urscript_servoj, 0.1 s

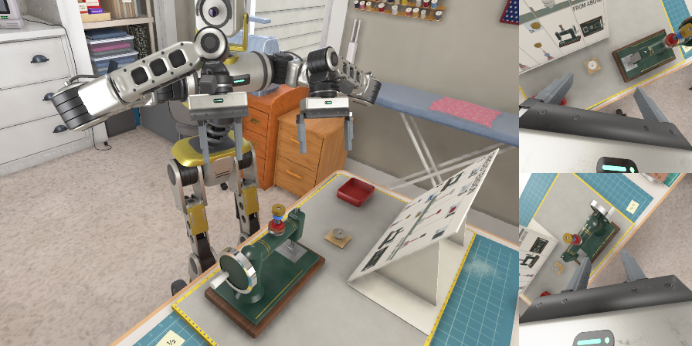R joints 101 48 -69 110 -97 109 80, 459 -222 1182, 39 -11 -91, -37 -93 -5, 54. L joints 85 29 -62 111 -110 100 54, 466 64 1132, 46 -17 -87, -35 -94 0, 110. Torso joints 446. Base. Camera 967 -491 1519, -68 49 -55, 55 83 6
servoj([1.7669, 0.8370, -1.2098, 1.9129, -1.6967, 1.9027, 1.3898]) # right
rq_move(129) # right
servoj([1.4897, 0.5138, -1.0781, 1.9454, -1.9163, 1.7435, 0.9395]) # left
rq_move(0) # left
set_torso([0.446])
set_base([0.000, 0.000, 0.0000])

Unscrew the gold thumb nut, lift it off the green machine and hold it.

servoj([1.8914, 0.6939, -1.4288, 1.6362, -1.5665, 1.8359, 1.6055]) # right
rq_move(140) # right
servoj([1.4888, 0.5146, -1.0763, 1.9461, -1.9152, 1.7424, 0.9377]) # left
set_base([0.000, 0.000, 0.0001])
